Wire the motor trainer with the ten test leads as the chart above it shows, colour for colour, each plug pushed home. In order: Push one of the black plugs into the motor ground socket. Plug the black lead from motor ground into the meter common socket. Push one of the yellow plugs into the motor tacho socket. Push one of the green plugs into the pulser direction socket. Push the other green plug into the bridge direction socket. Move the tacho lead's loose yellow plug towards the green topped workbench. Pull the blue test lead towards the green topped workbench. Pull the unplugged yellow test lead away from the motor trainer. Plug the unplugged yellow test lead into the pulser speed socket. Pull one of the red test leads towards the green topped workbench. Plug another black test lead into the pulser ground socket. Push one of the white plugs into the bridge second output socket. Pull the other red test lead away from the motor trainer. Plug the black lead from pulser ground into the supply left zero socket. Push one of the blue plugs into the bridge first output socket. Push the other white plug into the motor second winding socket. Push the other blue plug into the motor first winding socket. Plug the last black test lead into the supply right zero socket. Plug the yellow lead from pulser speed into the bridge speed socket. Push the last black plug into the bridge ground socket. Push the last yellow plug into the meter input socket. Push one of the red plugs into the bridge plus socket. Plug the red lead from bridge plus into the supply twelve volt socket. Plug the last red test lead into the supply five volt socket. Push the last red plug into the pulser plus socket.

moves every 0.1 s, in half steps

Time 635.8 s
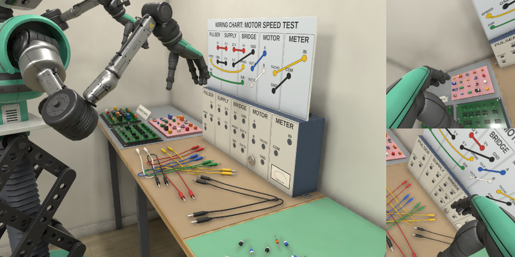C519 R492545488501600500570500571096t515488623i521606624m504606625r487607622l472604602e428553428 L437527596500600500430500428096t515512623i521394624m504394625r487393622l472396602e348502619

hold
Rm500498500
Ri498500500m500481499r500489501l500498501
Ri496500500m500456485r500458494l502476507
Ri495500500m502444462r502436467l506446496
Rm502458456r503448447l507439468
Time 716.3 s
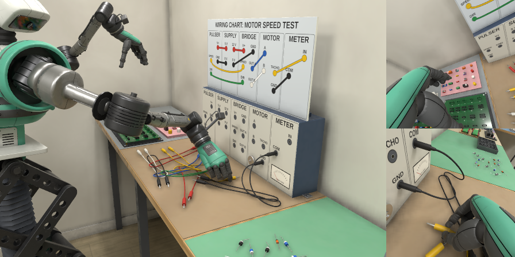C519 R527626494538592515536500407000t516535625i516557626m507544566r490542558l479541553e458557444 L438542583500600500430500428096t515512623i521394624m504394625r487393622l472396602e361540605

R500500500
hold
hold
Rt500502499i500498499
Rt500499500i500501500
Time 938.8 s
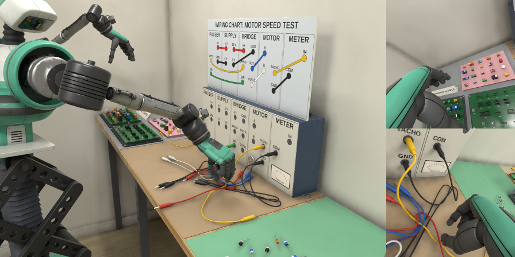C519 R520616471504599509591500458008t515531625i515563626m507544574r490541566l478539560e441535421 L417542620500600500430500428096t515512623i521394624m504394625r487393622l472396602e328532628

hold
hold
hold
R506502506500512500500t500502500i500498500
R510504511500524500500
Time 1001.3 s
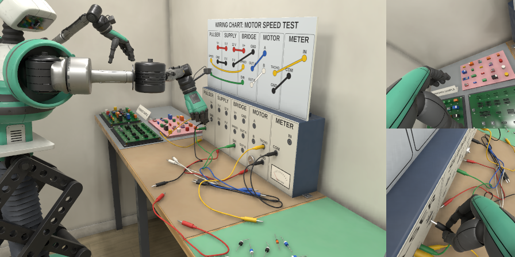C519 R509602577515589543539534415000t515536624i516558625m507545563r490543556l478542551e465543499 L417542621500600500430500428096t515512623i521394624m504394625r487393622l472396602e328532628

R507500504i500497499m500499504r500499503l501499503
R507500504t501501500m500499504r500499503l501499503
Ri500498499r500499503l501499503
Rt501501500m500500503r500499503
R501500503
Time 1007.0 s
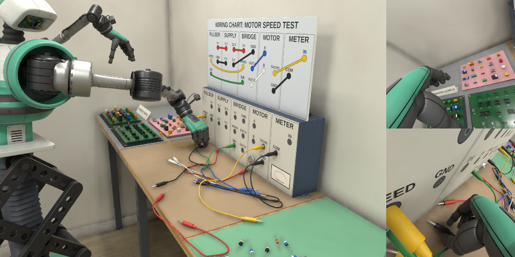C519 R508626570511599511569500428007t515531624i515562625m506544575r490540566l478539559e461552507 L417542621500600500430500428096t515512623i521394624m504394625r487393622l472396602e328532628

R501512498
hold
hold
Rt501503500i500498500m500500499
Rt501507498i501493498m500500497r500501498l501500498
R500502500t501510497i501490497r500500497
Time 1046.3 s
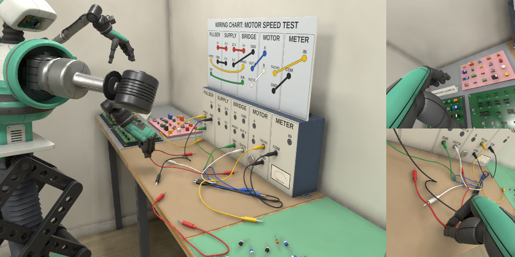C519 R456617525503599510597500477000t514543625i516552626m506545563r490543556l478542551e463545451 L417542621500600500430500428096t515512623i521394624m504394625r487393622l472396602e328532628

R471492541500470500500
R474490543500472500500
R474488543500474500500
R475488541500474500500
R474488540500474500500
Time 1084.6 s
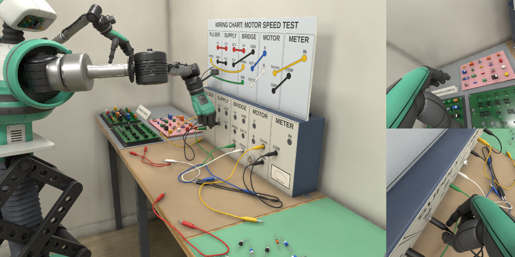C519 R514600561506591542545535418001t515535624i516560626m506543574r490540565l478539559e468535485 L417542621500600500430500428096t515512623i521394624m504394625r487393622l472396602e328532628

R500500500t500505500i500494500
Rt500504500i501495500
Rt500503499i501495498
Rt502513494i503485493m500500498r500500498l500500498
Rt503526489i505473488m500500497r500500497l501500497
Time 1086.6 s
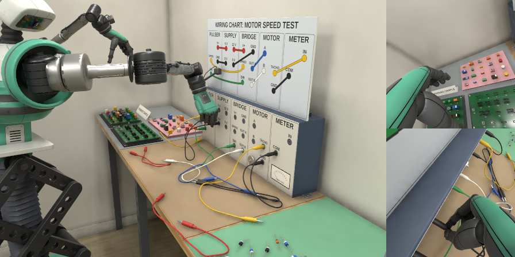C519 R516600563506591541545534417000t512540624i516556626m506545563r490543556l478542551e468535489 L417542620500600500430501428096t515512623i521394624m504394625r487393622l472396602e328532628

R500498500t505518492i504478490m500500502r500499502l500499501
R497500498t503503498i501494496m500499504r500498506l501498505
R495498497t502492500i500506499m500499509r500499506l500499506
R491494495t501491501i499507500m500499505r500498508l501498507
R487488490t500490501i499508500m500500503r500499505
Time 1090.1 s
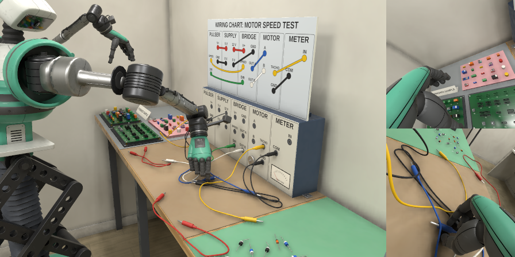C519 R510627496511599500496501400007t515530624i516562625m507544574r490540566l478539559e466542459 L417542621500600500430500428096t515512623i521394624m504394625r487393622l472396602e328532628

hold
hold
Rt500504500i500497500
hold
Rt500505500i500496500
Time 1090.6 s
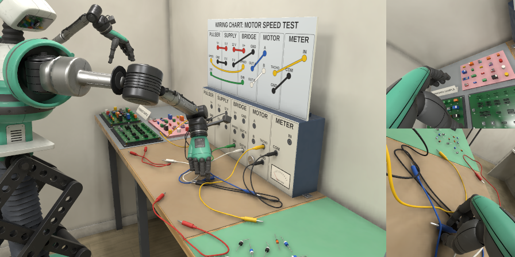C519 R510627496512599500496501400006t515531624i515562625m507544574r490540566l478539559e466542459 L417542621500600500430500428096t515512623i521394624m504394625r487393622l472396602e328532628

Rt500504500i501495500
Rt500504500
Rt500501500i500498500
Rt500505498i501494498m500500499r500500499l500500499
Rt500507498i501491497m500500497r500500497l501500497
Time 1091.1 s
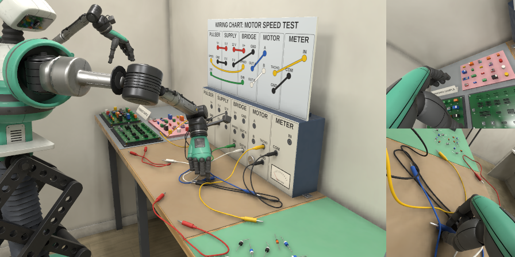C519 R510627496512599500496501400002t515535625i516560626m507544574r490540566l478539559e466542459 L417542621500600500430500428096t515512623i521394624m504394625r487393622l472396602e328532628

Rt500507498
Rt500507498i501490497m500500497r500500497l501501497
Rm500500497r500500497l501501497
Rm500500497
Rm500500497r500500497l500500498
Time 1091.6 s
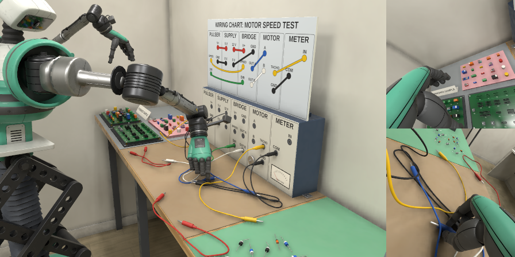C519 R510627496512599500496501400000t515537624i516559626m507544569r490540561l479540554e466542459 L417542621500600500430500428096t515512623i521394624m504394625r487393622l472396602e328532628

hold
Rm500500497r500501497l500500498
hold
hold
R500500500500500500500m500500497r499501499l500501499
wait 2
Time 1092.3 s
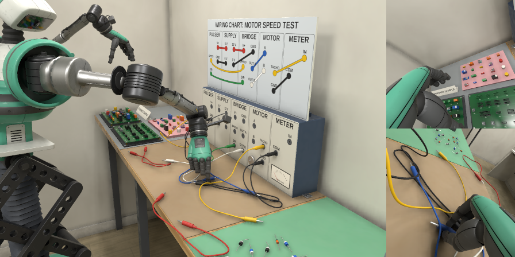C519 R510627496512599500496500400000t515536624i516559626m507544564r490542557l479541552e466542459 L417542621500600500430500428096t515512623i521394624m504394625r487393622l472396602e328532628

hold
hold
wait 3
Rt501505499i501494498r500501500
R500502500t500501500i500498500r500501500
R499504502t500499500i500501500r500499500
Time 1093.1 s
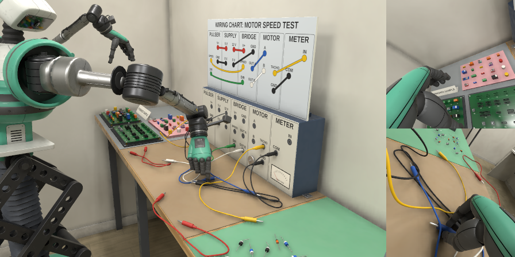C519 R510627496512599500496500400001t515536625i516559626m507544563r490542557l478541552e466542459 L417542621500600500430500428096t515512623i521394624m504394625r487393622l472396602e328532628

Rt500499500i500502500r500499500
Rt500499500i500503500
Rt500498500i499503500
Rt500497500i499504500
Rt500496500i499504500
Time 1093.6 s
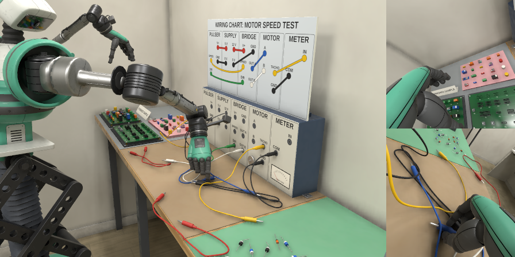C519 R510627496512599500496501400003t515534624i516561625m507544563r490541557l478541552e466542459 L417542621500600500430500428096t515512623i521394624m504394625r487393622l472396602e328532628

Rt500496500i499504500
Rt500495500i499505501
hold
R500500500
R501498498t500499500
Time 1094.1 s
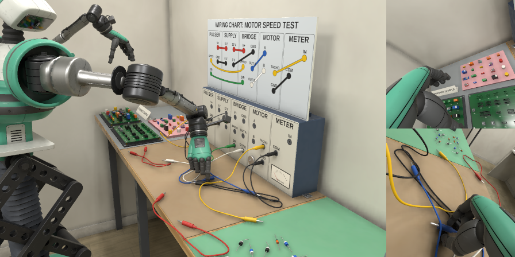C519 R510627496512599500496501400009t515530624i515563625m507544563r490541557l478541552e466542459 L417542621500600500430500428096t515512623i521394624m504394625r487393622l472396602e328532628

R499494497t500503500i500498500m499499510r500499509l500498508
R498486499502498501500t501508499i501492498m499499508r500499506l501499505
R491476504500492500500t501508498m500500503r500501501l500500501
R486474508500484500500t500498500i500501500m500501504r500500502l500500502
R490480506500474500500t499495501m500500502r500500502
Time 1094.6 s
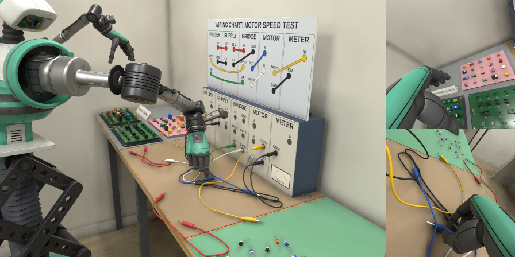C519 R508622497512599501504501400002t516534623i516559625m506543571r490540563l478539557e465541456 L417542621500600500430500428096t515512623i521394624m504394625r487393622l472396602e328532628

R497488501500466500500m500500504r500499503l501499504
R502494497500462500500r500500502
R505494496500462500500
R505494496500462500500
R505494496500462500500
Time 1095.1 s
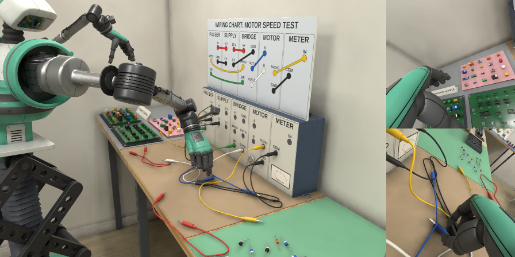C519 R509621496510599505536501407007t515531624i516562625m507543574r490540566l479539560e462540449 L417542621500600500430500428096t515512623i521394624m504394625r487393622l472396602e328532628

R503496495500462500500
R505496496500462500500
R505496496500460500500
R506496494500460500500
R506496494500462500500
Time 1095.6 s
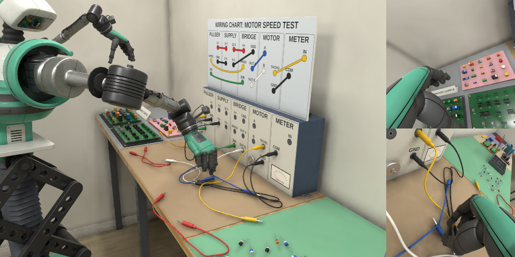C519 R510620495508599507566500425007t515531624i516562625m507543574r490540566l479539560e458540440 L417542621500600500430500428096t515512623i521394624m504394625r487393622l472396602e328532628

R505496496501462498500
R505496496501462498500
R505496496500462500500
R506496494500462500500
R506496494500460500500
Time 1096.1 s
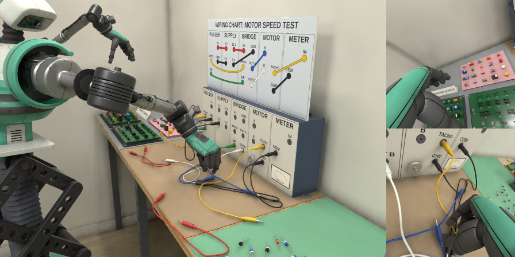C519 R512619494505599509587500451007t515531624i516562625m507543574r490540566l479539560e452540432 L417542621500600500430500428096t515512623i521394624m504394625r487393622l472396602e328532628

R506496494501460498500
R505494496501462498500
R505494496501464498500
R505496496500468500500e476504478
R504498498500480500500
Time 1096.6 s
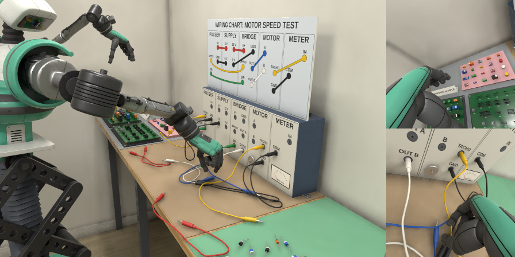C519 R513618493503599510598499481007t515531624i516562625m507543574r490540566l479539560e446540425 L417542621500600500430500428096t515512623i521394624m504394625r487393622l472396602e328532628

hold
hold
hold
R501508514500498500500t500503500i500498500
R503518530500494500500t500504499i500497499l500500499
R505528535t500502500i500499500l500501500
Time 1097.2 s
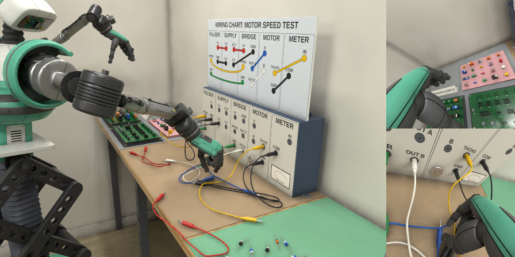C519 R513620496502599511599499484004t515533624i516561625m507543574r490540566l479539560e447541427 L417542620500600500430500428096t515512623i521394624m504394625r487393622l472396602e328532628

R504532528502496501500t500502500i500498500
R502532515t501506499i501495499m500500498r500500498l500501498
R500526504t501500500i500499500m500500501r500500501l500499500
R499516502t500498501i500501501r500500501l500499500
Ri499503501
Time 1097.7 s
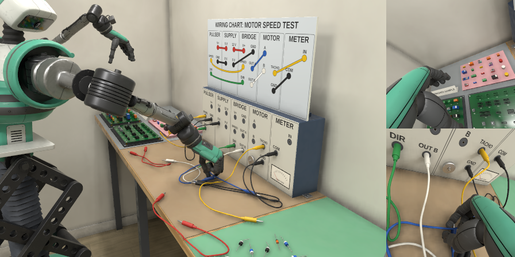C519 R514627500502599511599500485001t516535624i516559625m507543574r490540566l479539559e451541431 L417542621500600500430500428096t515512623i521394624m504394625r487393622l472396602e328532628

hold
hold
Rt500504500i500497500
Rt500506500i501495500
Rt500507500
Rt500506500i501495500
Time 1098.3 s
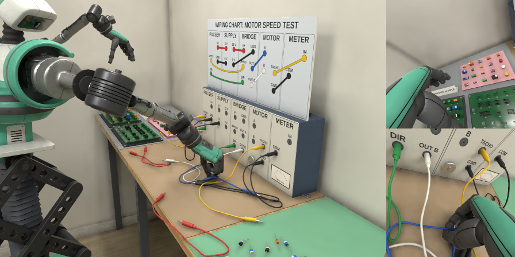C519 R514627500502599511599500485000t515539625i516555626m507543575r490540566l479539559e451541431 L417542621500600500430500428096t515512623i521394624m504394625r487393622l472396602e328532628

Rt500505500i500495500
Rt500507500i500495500
Ri501494498
Rt500506498
Rt501513495i502487495m500500498r500500498l500501499
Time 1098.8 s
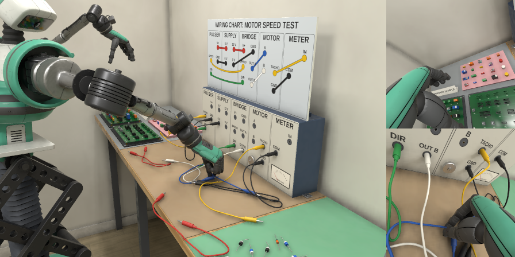C519 R514627500502599511599500485000t515542626i517553626m507543575r490540566l479539559e451541431 L417542621500600500430500428096t515512623i521394624m504394625r487393622l472396602e328532628

Rt501519493i503481493m500500497r500500497l501500497
Rm500500497l501501497
R499498497t502520493i504481492m500500497r500500497
R496484491t501521492i502480491m500500497r500500497l501501498
R494470483t501519493i502483493m500500497l500500498
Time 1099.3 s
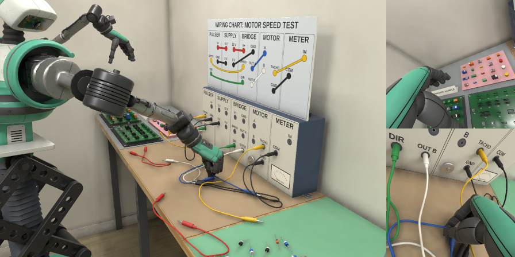C519 R514625499502599511599500486000t515542625i517552626m507544570r490540562l479540555e451541430 L418542621500600500430500428096t515512623i521394624m504394625r487393622l472396602e328532628

R493468473t502519493i503482492m500500497r500500497l500500498
R492476463i502481492m500500497l500500498
R491484457t500520493m500500497r500501497l500501498
R490490454500502500500m500500497l500501498e463506469 Le500502500
R491494453m500500497r500501498
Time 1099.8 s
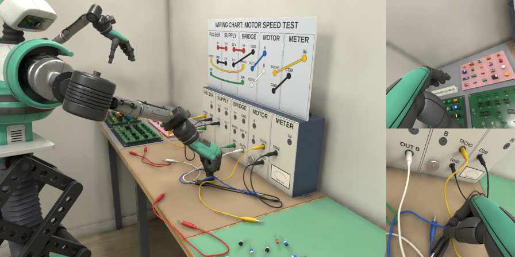C519 R512620490502599511599500485000t514542626i516552626m507544566r490541558l479541552e442541422 L417542621500600500430500428096t515512623i521394624m504394625r487393622l472396602e328533628

R490492454500502500500t503521492i504480491m500501498r500501498l500501499
R485494454497504501500i504479491m500501498l500501499
R480494455t503522492r499501499
R476496458500504500500m500501499r499501499
R476496458500506500500t502522491i504478490
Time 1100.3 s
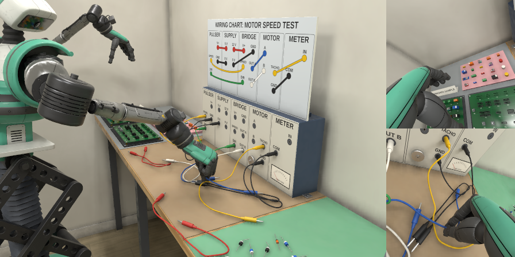C519 R507619478502599511598500482000t514543626i516552626m507545563r490542556l478542551e432541415 L417542621500600500430500428096t515512623i521394624m504394625r487393622l472396602e328533628

R477496461500506500500r500501499e459502478
R477498465500506500500t502523491i504477490e462506482
R486498477t503523491
Rt503524490i504477489
hold
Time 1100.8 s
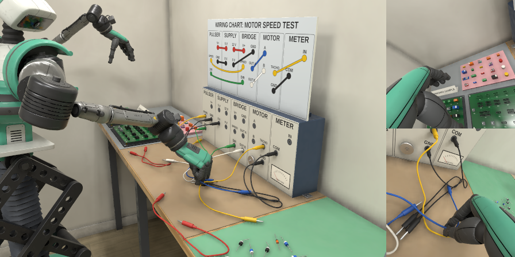C519 R503618472503599511598500478000t515543625i517552626m507545563r490543556l478542551e425541411 L417542621500600500430500428096t515512623i521394624m504394625r487393622l472396602e328533628

hold
hold
R483502501500508500500
R467504504500516500500
R460504504500520500500
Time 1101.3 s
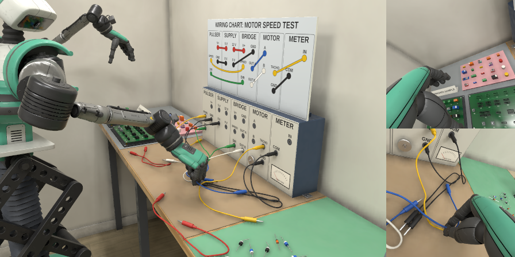C519 R499619472504599510596500472000t514543625i517552626m507545563r490543556l478542551e424541411 L417542621500600500430500428096t515512623i521394624m504394625r487393622l472396602e328533628

R460504504500520500500
R461506507500522500500
R462510510499522502500
R464512513499520502500
R466514517500520500500
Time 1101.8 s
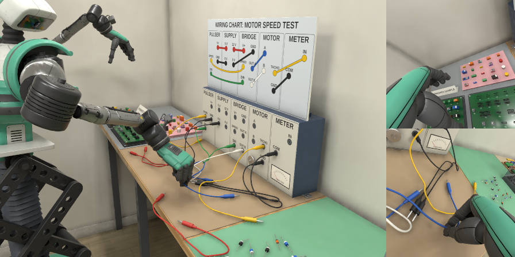C519 R490621475505599509589500455000t514543625i517552626m507545563r490543556l478542551e426542412 L417542621500600500430500428096t515512623i521394624m504394625r487393622l472396602e328533628

R468516518500520500500
R469514517500518500500
R480510509499512502500
hold
hold
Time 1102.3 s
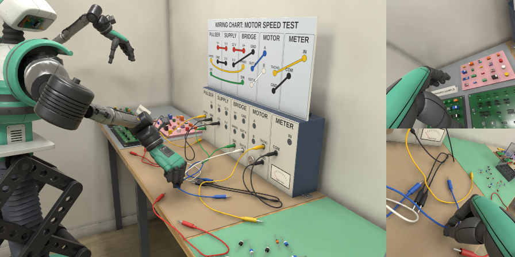C519 R485624477506599509584500445000t514543625i517552626m507545563r490543556l478542551e432542415 L417542621500600500430500428096t515512623i521394624m504394625r487393622l472396602e328533628

hold
R500504500t503523491i504477490
R500510500t502514495i503486494m500499503r500499502l500499501
R502512501t501497499i500502499m500498507r500498507l500499503
R505506503t500485499i497517501m500499507r500498506l501498506
